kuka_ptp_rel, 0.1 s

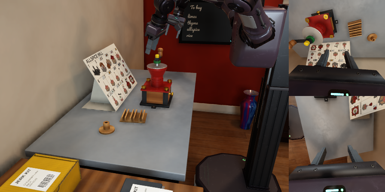R joints 144 66 -122 110 -81 24 -135, 478 -296 303, 24 20 -95, 97 -5 24, 64. L joints 146 54 -127 107 -69 27 128, 517 237 322, 29 -21 -93, 29 95 -13, 46. Torso joints 701. Base. Camera 319 1282 553, 20 -90 -40, -98 -21 -1

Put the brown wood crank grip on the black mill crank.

L: PTP_REL {A1 -0.19, A2 5.28, A3 0.19, A4 -0.78, A5 -0.83, A6 -1.42, A7 -5.11}
